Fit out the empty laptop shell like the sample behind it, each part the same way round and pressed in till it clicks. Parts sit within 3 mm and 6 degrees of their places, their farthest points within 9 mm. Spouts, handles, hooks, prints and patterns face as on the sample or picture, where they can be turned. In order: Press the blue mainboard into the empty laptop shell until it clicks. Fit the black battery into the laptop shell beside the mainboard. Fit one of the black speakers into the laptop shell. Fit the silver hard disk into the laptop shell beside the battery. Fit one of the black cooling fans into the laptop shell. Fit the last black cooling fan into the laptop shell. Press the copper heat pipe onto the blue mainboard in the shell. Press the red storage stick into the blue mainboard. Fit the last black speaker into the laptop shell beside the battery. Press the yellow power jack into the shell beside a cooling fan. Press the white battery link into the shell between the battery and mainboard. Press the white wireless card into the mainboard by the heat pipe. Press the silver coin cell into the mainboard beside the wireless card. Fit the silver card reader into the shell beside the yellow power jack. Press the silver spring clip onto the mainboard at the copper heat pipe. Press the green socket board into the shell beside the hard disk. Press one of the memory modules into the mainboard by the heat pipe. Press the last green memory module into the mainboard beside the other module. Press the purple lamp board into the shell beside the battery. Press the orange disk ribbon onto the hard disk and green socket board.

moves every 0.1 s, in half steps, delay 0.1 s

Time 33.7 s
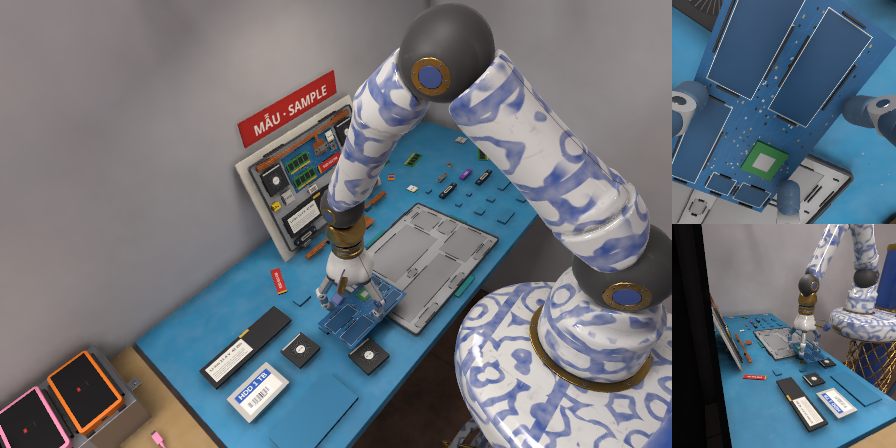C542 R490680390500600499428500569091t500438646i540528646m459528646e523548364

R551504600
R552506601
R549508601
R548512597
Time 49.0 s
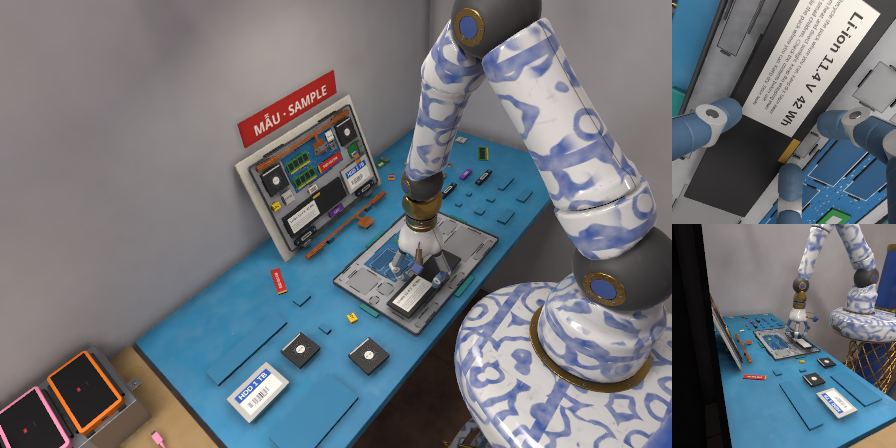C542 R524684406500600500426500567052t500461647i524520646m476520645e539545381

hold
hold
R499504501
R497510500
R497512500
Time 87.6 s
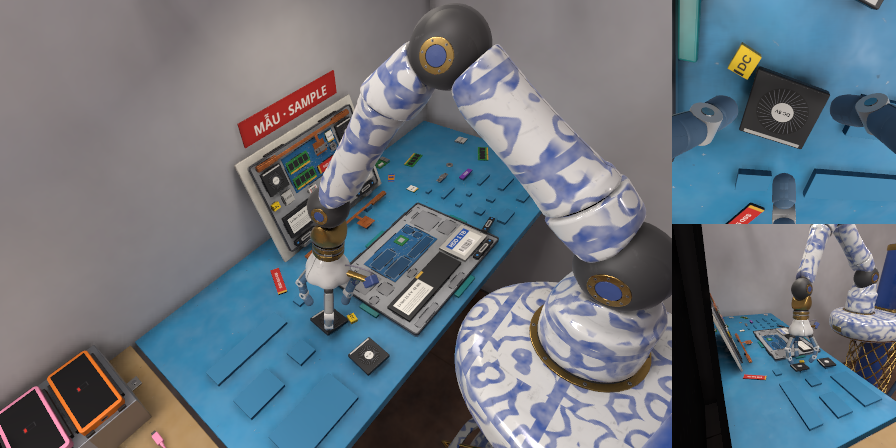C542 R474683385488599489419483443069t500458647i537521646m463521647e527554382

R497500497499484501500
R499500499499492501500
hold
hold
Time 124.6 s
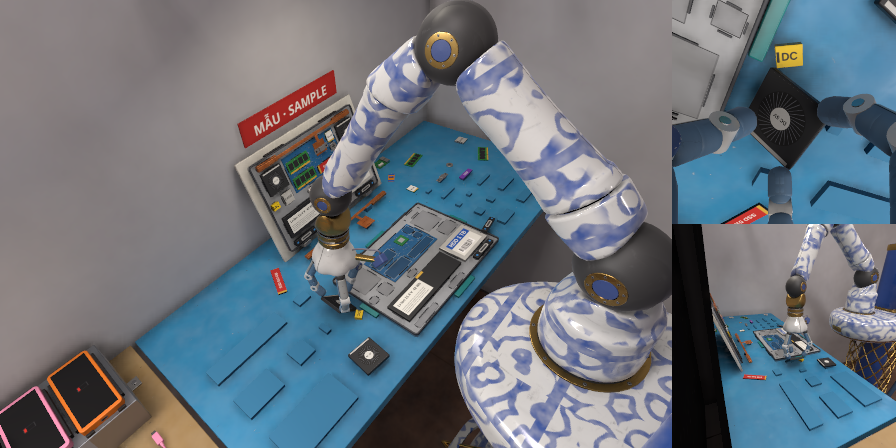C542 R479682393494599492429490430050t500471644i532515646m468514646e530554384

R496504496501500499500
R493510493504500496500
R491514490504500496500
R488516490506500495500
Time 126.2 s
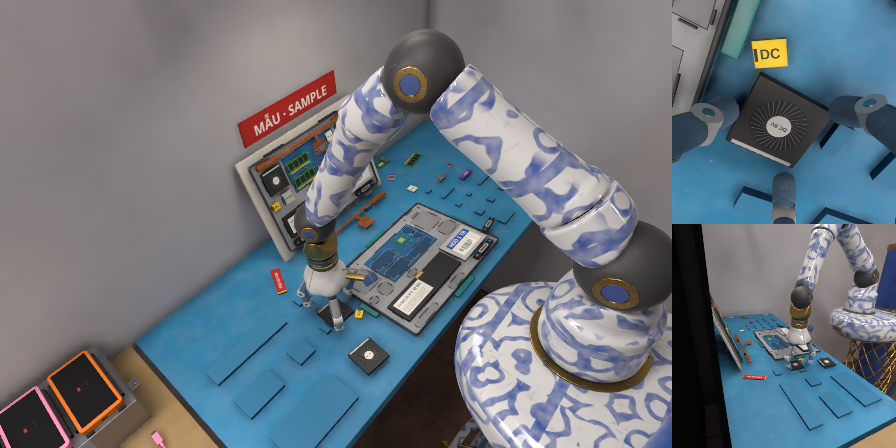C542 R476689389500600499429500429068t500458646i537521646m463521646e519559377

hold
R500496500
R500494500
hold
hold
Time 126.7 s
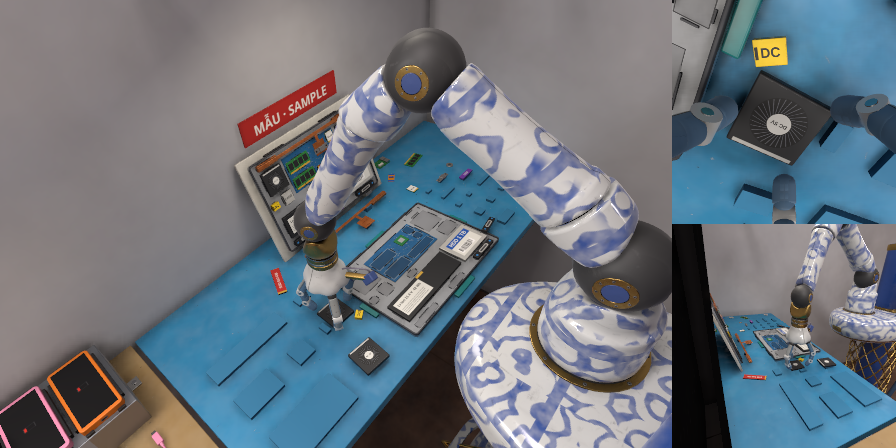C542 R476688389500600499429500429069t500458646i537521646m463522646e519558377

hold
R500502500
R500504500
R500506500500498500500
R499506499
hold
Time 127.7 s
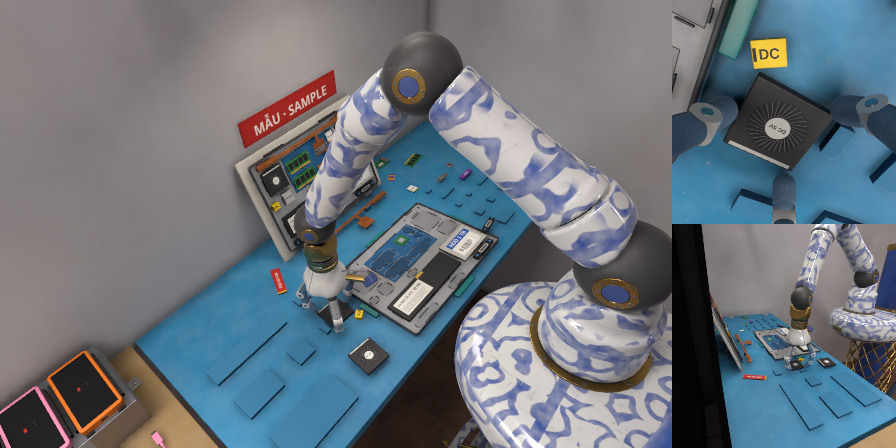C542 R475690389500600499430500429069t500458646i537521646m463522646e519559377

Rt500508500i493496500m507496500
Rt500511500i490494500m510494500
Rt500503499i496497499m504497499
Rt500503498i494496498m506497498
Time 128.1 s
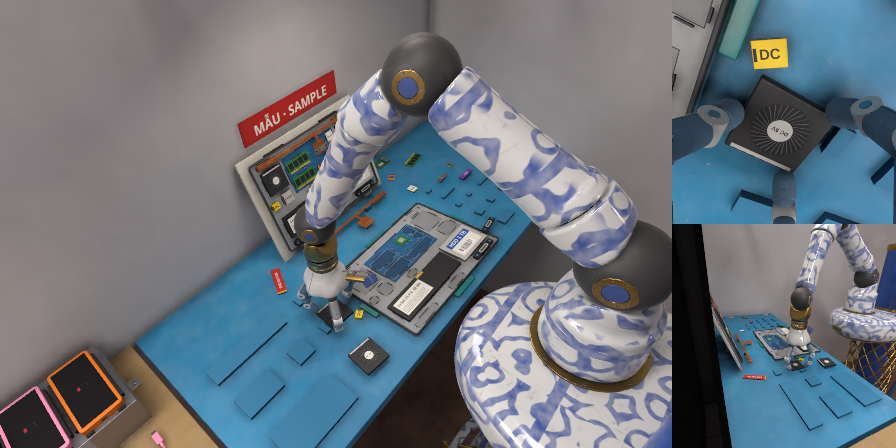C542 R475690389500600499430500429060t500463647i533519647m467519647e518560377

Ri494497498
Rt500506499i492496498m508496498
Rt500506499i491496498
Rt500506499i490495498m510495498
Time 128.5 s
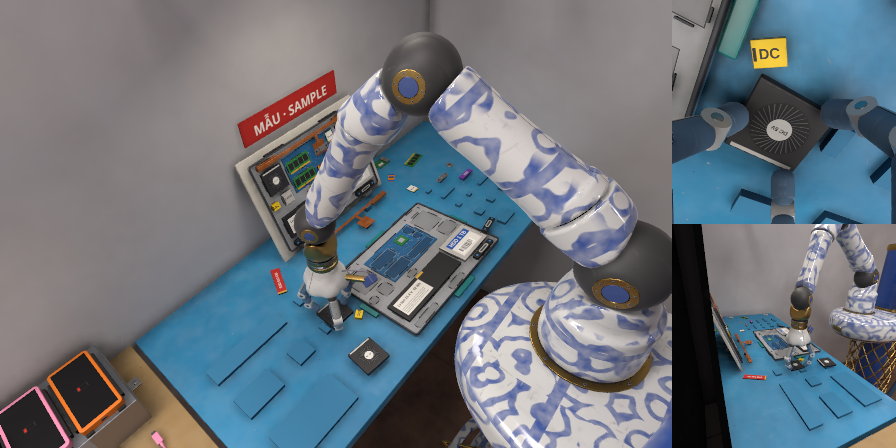C542 R475690389500600499430500429055t500467645i532517646m468517646e519559377

Rt500505500i489495498m511495498
R500496500t500505499i488495497m512495497
R500490500
R500482500
R501474501
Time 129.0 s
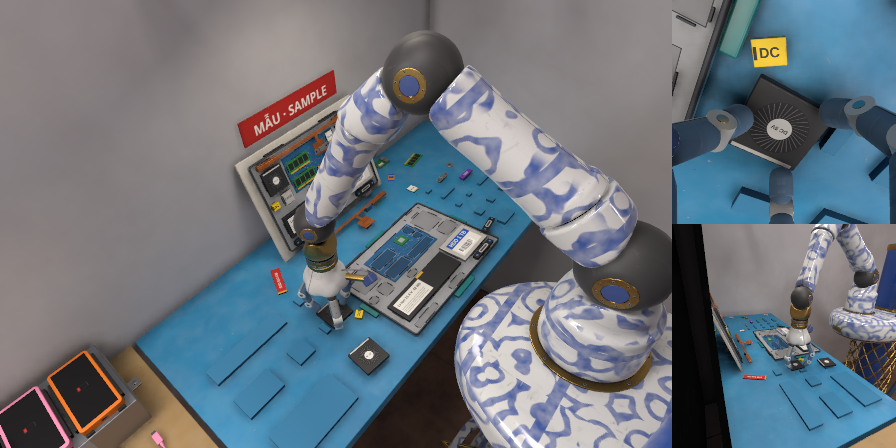C542 R475689389500600499430500429052t500469645i532516646m468516646e519559377

R507470507500498500500
R515470516
R523476528499498501500
R532486541499496501500
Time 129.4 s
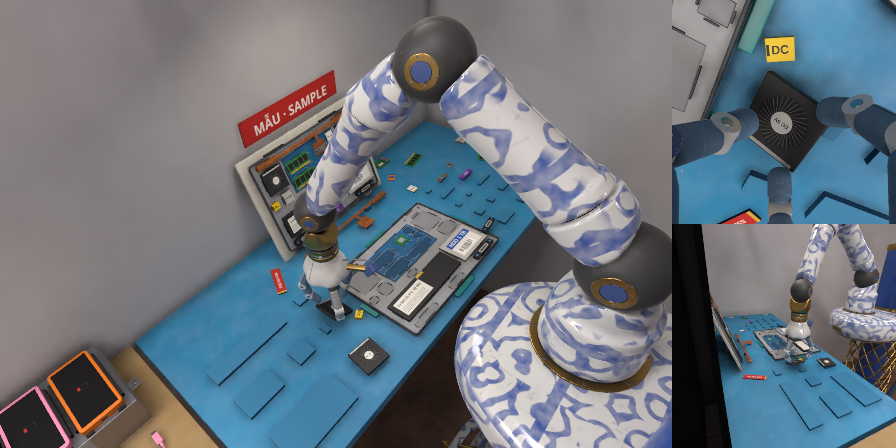C542 R477683391500600500430500428048t500473644i532514646m468515646e523555377

R543496553500496500500
R550502560500496500500
R547510557499496499500
R537518547499496499500m511496497
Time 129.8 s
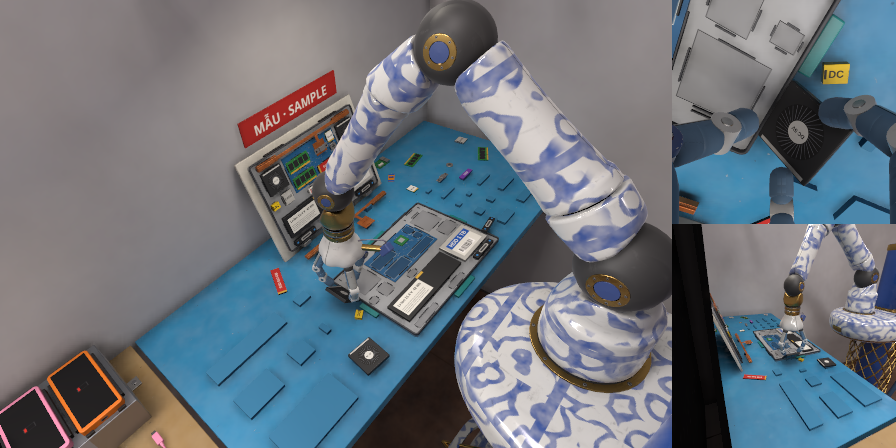C542 R485681401499600499433499426049t500473644i532516646m468516646e530553383

R524518532500496500500t500504500i490496498m509496498
R515510519t500505500i494497499m505497499
R508504509t500495502i507504503m494504503
Rt500493503
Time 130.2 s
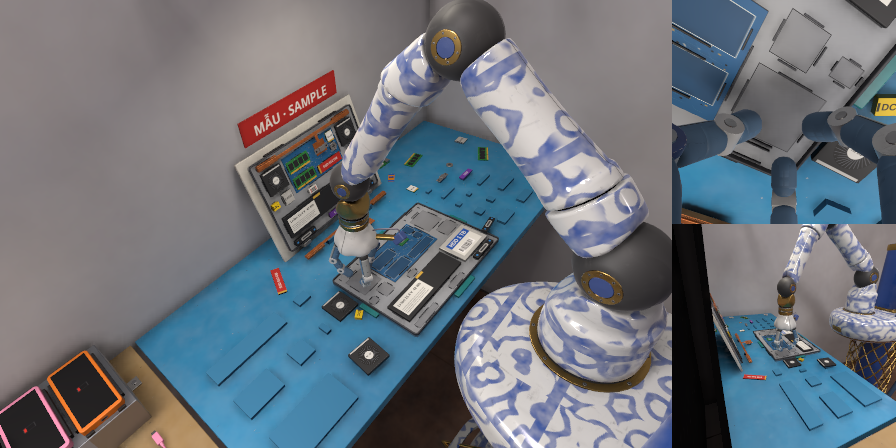C542 R491685409499600498434498424029t500476644i518511643m481511643e533555389

Rm493504503
Rt500500501i500500501m500500501
R493496493t500503499i497498499
R484492482500502500500t500510497i488493496m511493496
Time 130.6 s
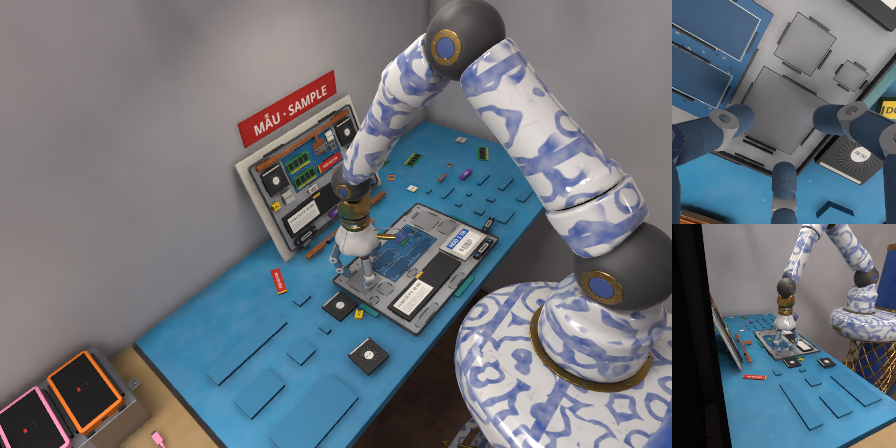C542 R491685409499600498434498424044t500470647i526515646m474515646e533555389

R472500466t500501500i500500501m500499500
R460510453501504499500t500507498i492495498m509495497
R456516448t500497501i505503502m496503502
R458518451501504499500t500497501i504502501
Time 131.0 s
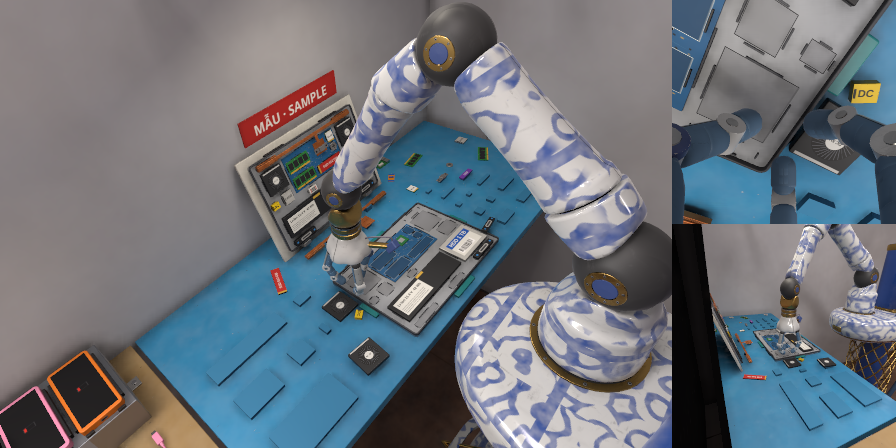C542 R486685403500600499433499426031t500475645i520512645m480511645e529555385

R469514463
R480510475
R491510487
R496510496
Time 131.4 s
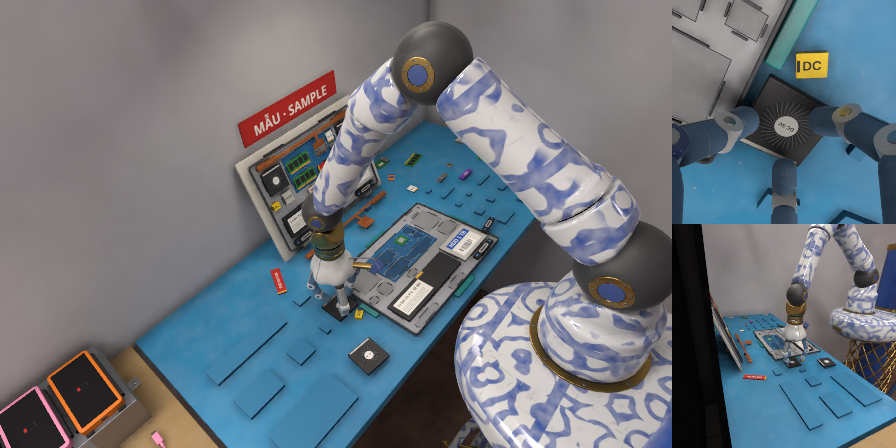C542 R479688394501600499432500427038t500473646i523514646m477514646e522558380

R499506499500496500500
R497502497500490500500
R495502494500484500500
R495502494500480500500
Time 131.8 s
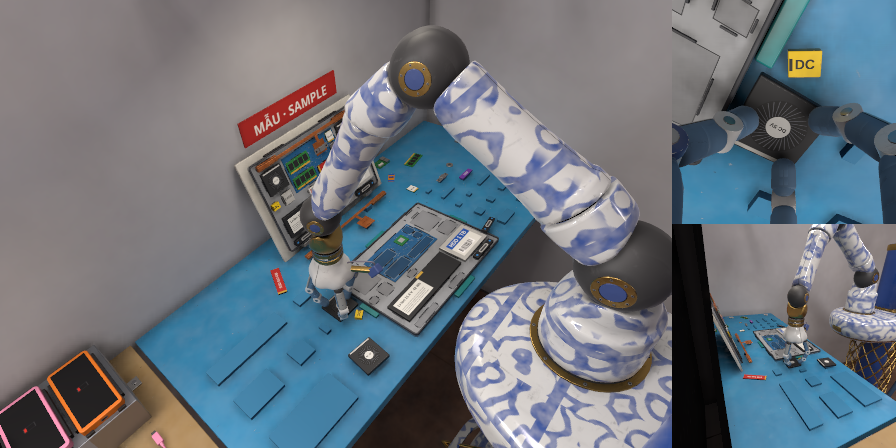C542 R478689393501600499434500425038t500472646i524513646m477513646e521559380

R496502493499482501500m499501501
R497502494499486501500i501501501
R499498499
R499494499t500497501i503502501m497503501
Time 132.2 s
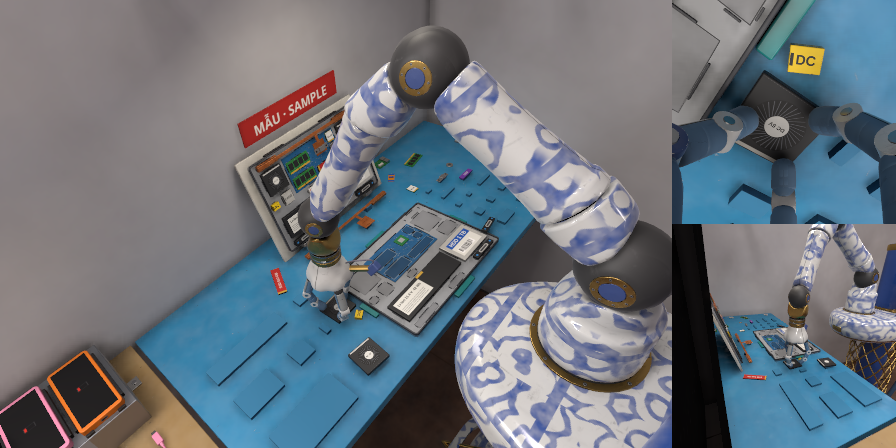C542 R477689392500600499444499417039t500472646i524514646m476513646e521559381

R497490494t500492500i508505500m492505500
R495488488t500487500i512507500m488507500
R489492485t500484500i514508500m486508500
R489494485t500486500i512507500m487507500
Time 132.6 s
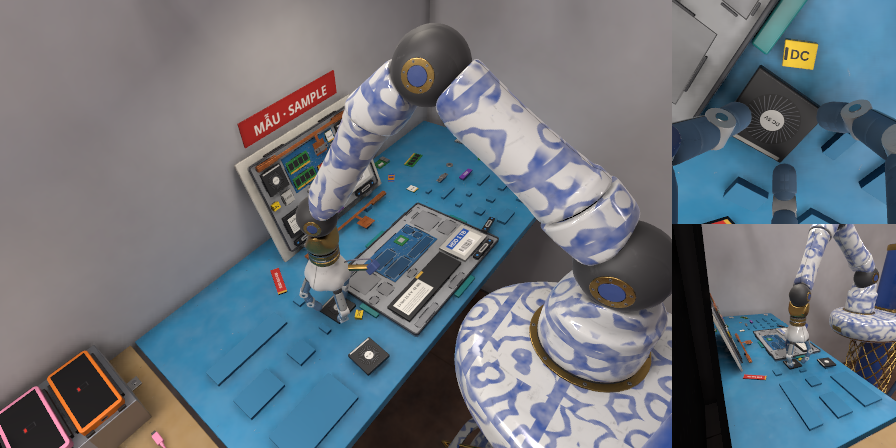C542 R476688391500600499445499417055t500465647i531518647m470518647e522558380

R492496488
R496496493t500500499i501500500m499500500
R499498496t500497500i503502500m497502500
Rt500496500i504502500m496502500
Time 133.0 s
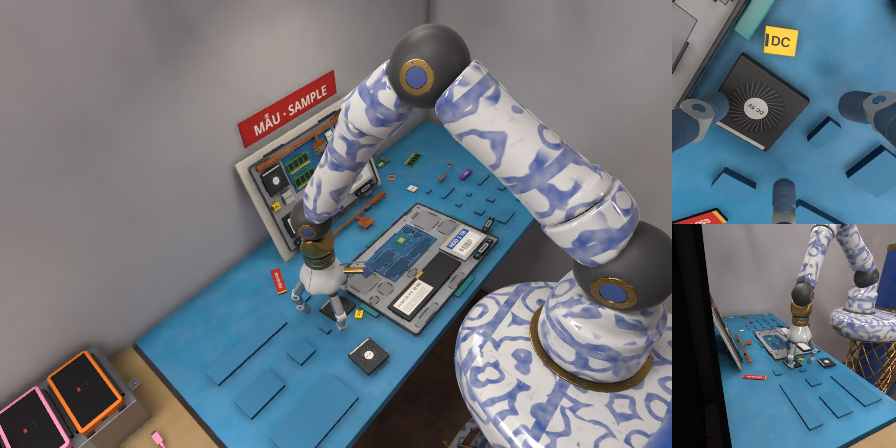C542 R474687388500600499445499417080t500452647i541524647m458524647e521558378

R500500500
hold
Rt500499500
hold
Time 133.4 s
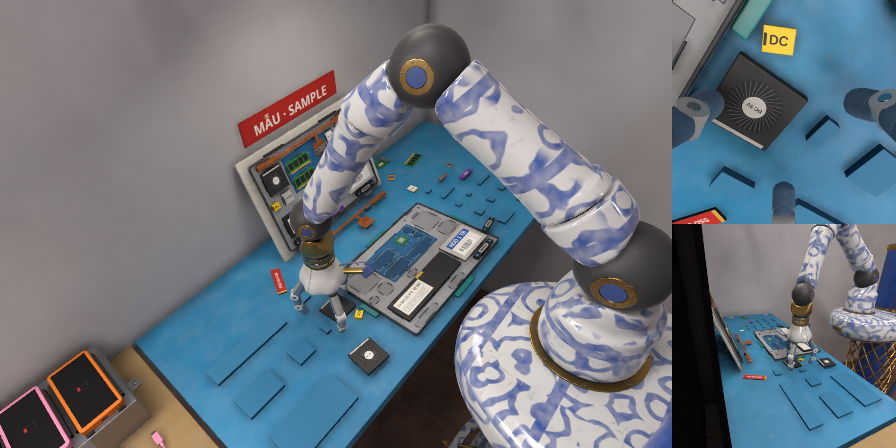C542 R474687388500600499445499417088t500448647i545526647m455526647e521558378

hold
R500504503501506499500
R500508506501514499500
R500510506500514500500
R500510506500512500500
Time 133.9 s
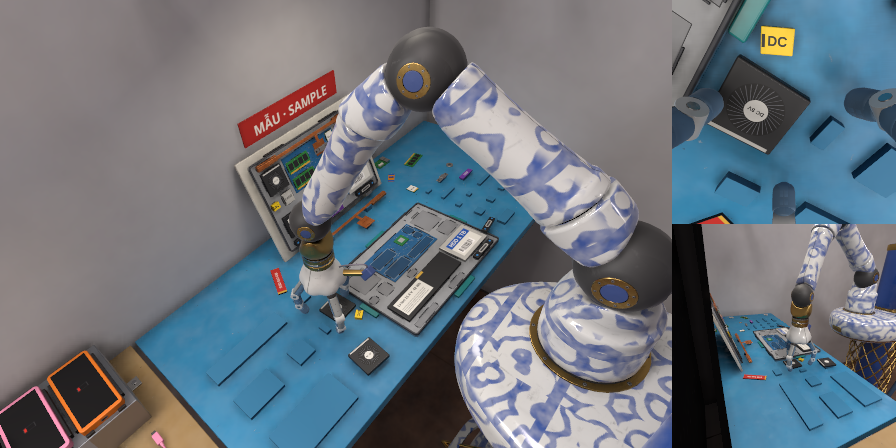C542 R474688389501600500440500420088t500448647i545526647m454526647e520558378

R500508503
R500506500
R500506500
R500504500
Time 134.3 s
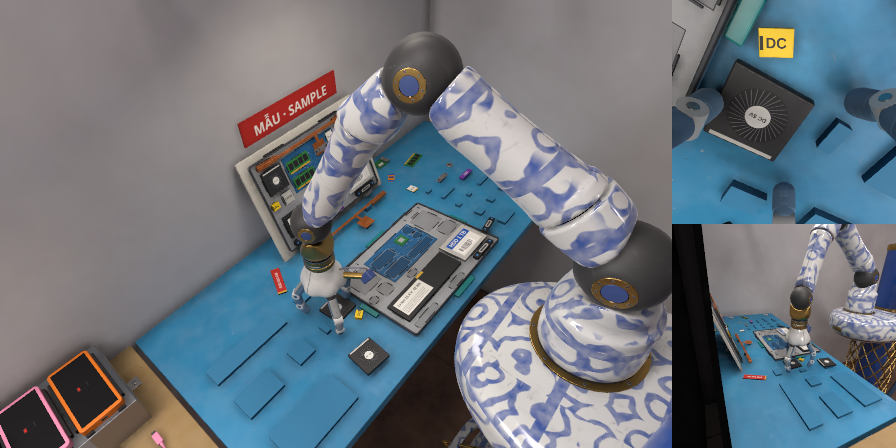C542 R474690389501600500437500423088t500448647i545526647m454526647e519560378

hold
Rt500503500i498499500m502499500
R500502500t500509500i493496500m507496500
Rt500512500i490494500m510494500
Rt500512500i490494500m510494500
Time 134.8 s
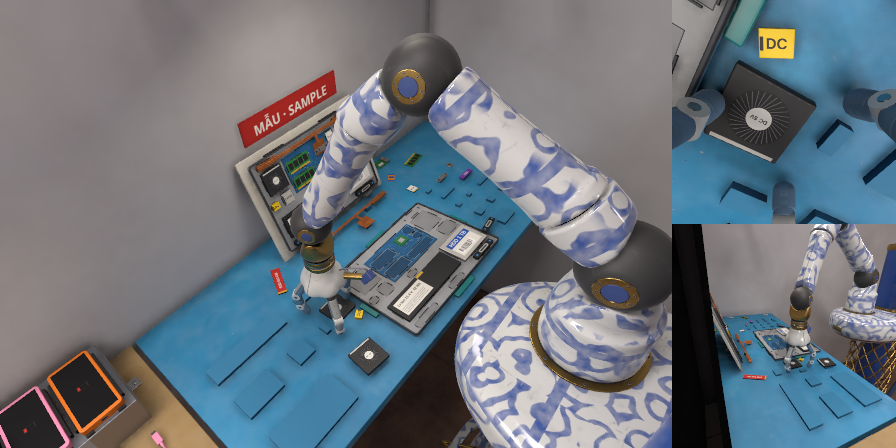C542 R474690389501600500437500423084t500450647i543525647m456525647e518560378

Rt500512500i489494500m511494500
Rt500512500i489494500m511494500
Rt500512500i495497500m505498500
Rt500513500i501501499m499501499
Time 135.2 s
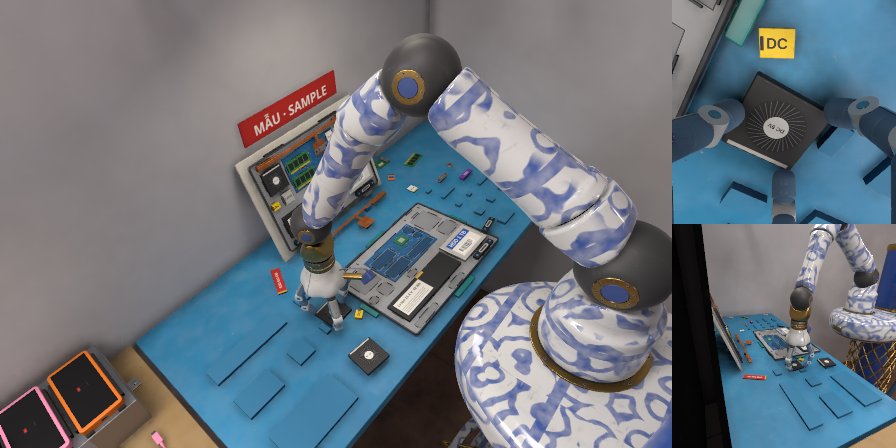C542 R474690389501600500437500423058t500464647i532519647m467519647e518560378

Rt500502499i496498498m504498498
Rt500503498i491495498m508495498
Rt500504497i487492496m513492496
Rt500507497i485492496m514492496
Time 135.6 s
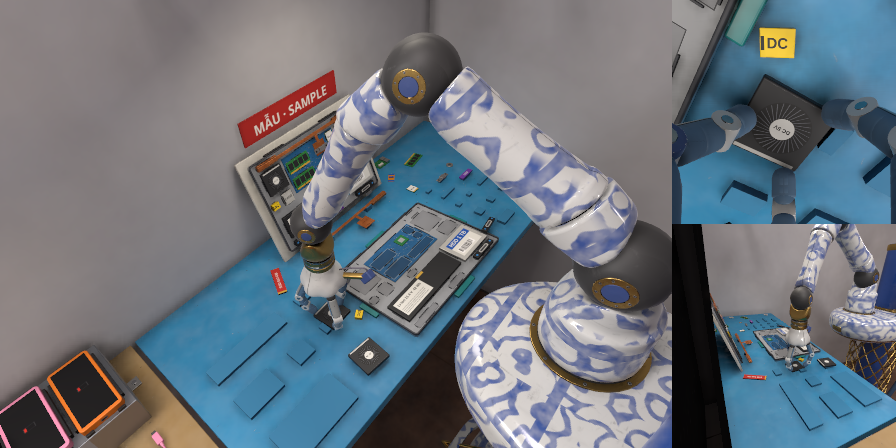C542 R474690389501600500437500423052t500470646i532517647m468518647e518560378

hold
hold
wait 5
R501500501
R501496501
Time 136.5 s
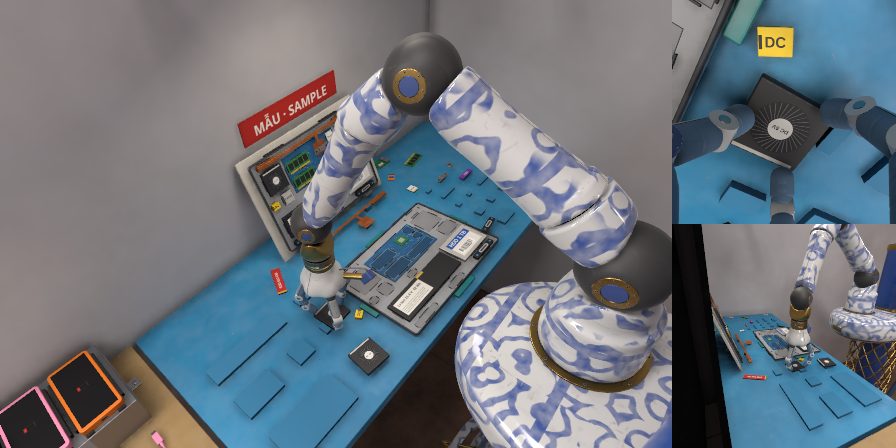C542 R474690389500600499437500423052t500469646i532517647m468517647e519560378

R500492500
R500490500
R500488500
R500486500
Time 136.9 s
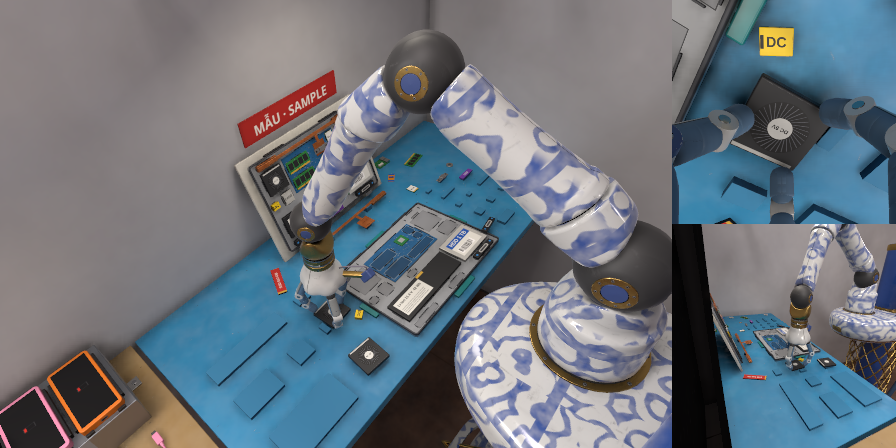C542 R474688389501600500437500423052t500469646i531516647m468516647e519559378

R500484500
R500486500
R500492500
hold
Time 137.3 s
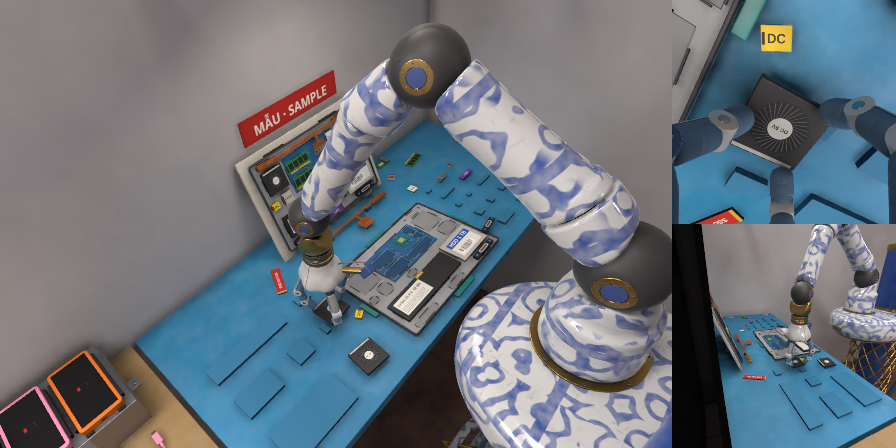C542 R474685389501600500437500423052t500469646i531516647m468516647e521557377

hold
R501494501
R501486501
R501482499
R503484500
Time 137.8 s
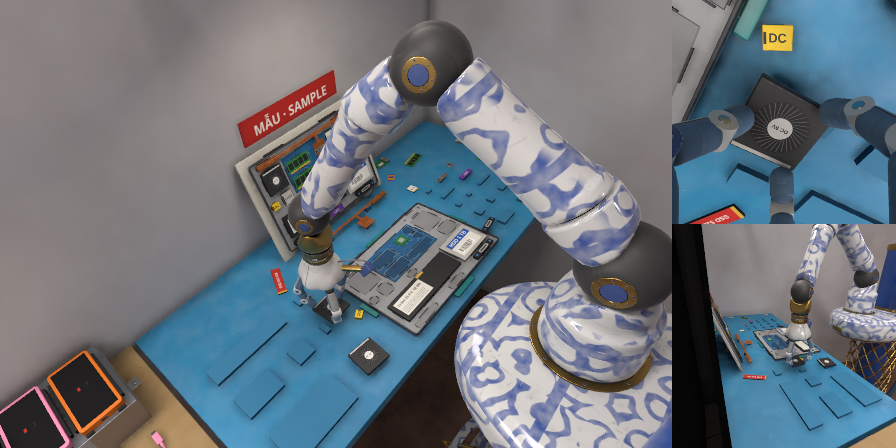C542 R474684389501600500437500423052t500469646i531516647m468516647e521556377

R507490507
R515494516
R526496528500502500500
R535496541
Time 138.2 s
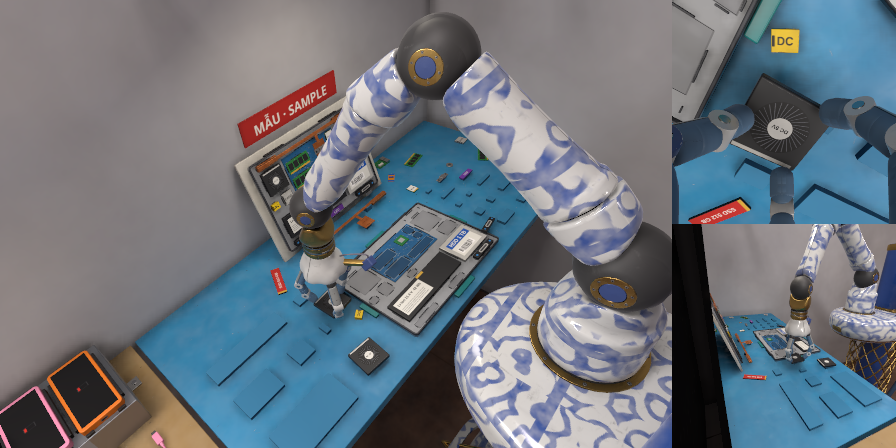C542 R476682391501600500437500423052t500469646i531516647m468516647e524554378

R546498553500502500500
R552504560
R548510556500502500500
R539514546500504500500
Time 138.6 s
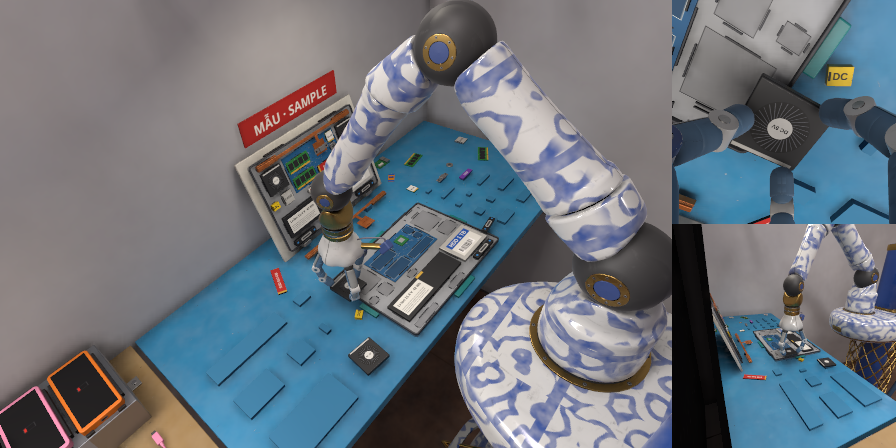C542 R485681402500600500435500424052t500469646i531516647m468516647e530553383

R527514530
R518510519
R508504509
hold
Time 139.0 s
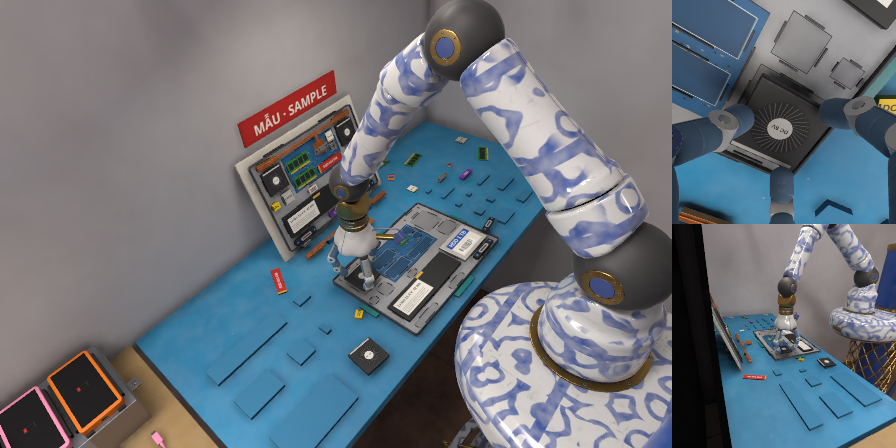C542 R491684409500600499434500425052t500469646i531516647m468516647e533555388

hold
R500504500
R501510499
R501512499
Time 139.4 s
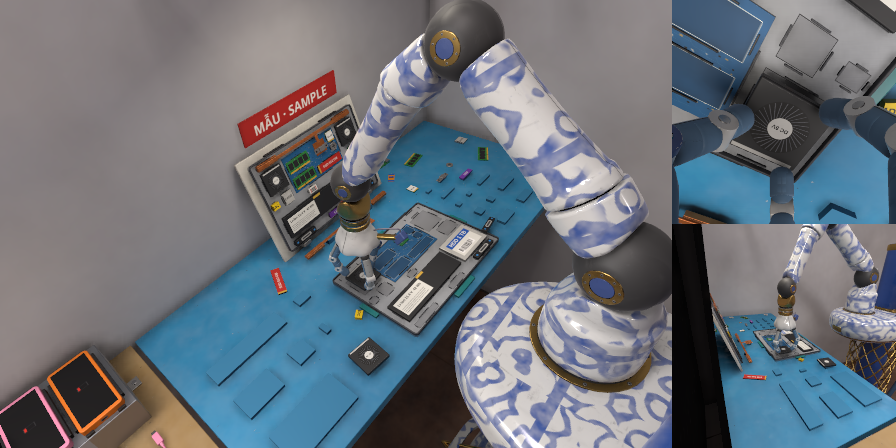C542 R492685410500600499434500425052t500469646i531516647m468516647e533555388

R501510499
R500508500
R500510500
R500512500
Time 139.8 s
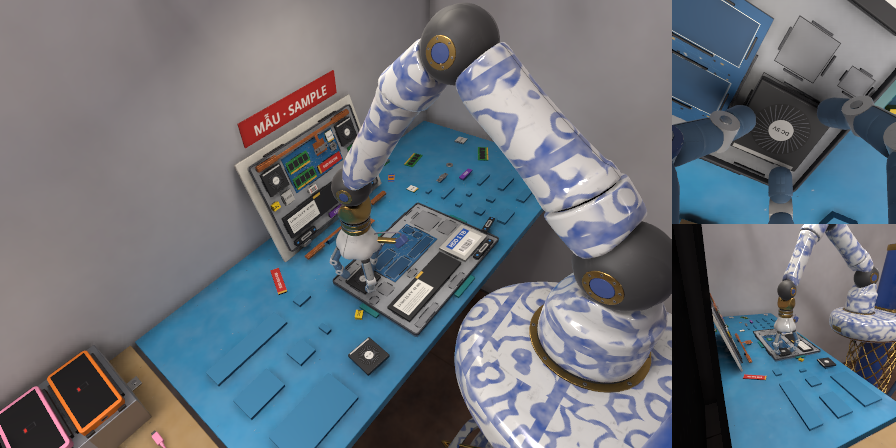C542 R492687409500600499434500425050t500471646i531515647m468515647e532556389

R500518500
R500524500
R500528500
hold
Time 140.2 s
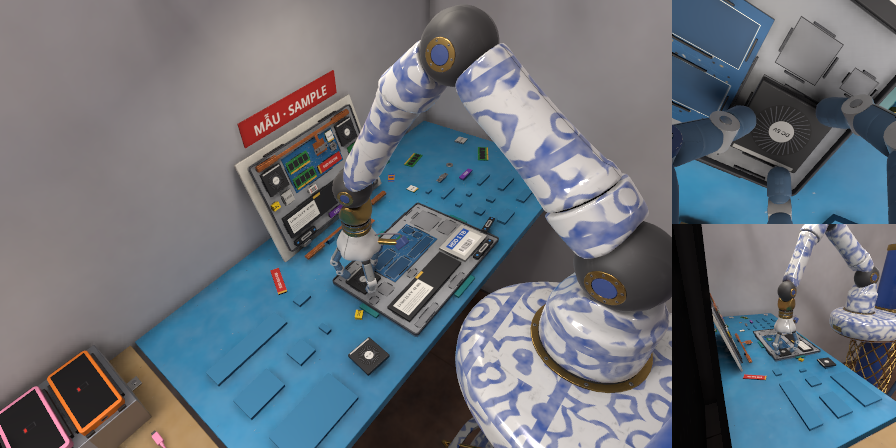C542 R492688409500600500434500425050t500471645i531514646m468514646e531557390

R499526499
R499518499
R499508499t500506499i486496497
R500498500t500502500i490498498m510498498
R500490500t500494501i499503500m502502500
